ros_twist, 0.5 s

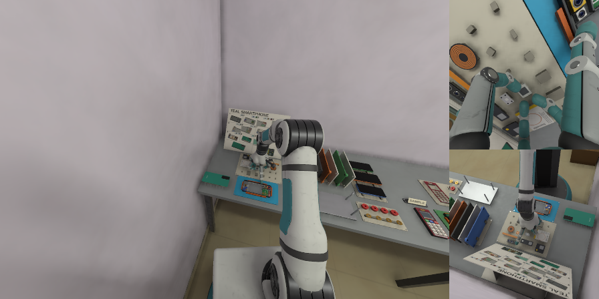R 646 -51 16, 0 0 -100, 29 96 0, 28, tips 0 -22 133, 110 -36 132, 13 18 133, -13 18 133, -111 -36 131. Base. Camera 26 184 780, 73 -2 -69, -3 -100 0

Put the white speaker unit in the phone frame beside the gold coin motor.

twist: {linear: {x: 0.000, y: 0.001, z: -0.011}, angular: {x: 0.00, y: 0.00, z: 0.00}}
gripper: {position: 0.027}
thumb: {thumb_x: 0.000, thumb_y: 0.002, thumb_z: 0.000}
index: {index_x: 0.000, index_y: 0.000, index_z: 0.000}
middle: {middle_x: -0.002, middle_y: -0.003, middle_z: 0.000}
ring: {ring_x: 0.001, ring_y: -0.003, ring_z: 0.001}
little: {little_x: 0.000, little_y: 0.000, little_z: 0.000}
cmd_vel: {linear: {x: 0.000, y: 0.000}, angular: {z: 0.000}}
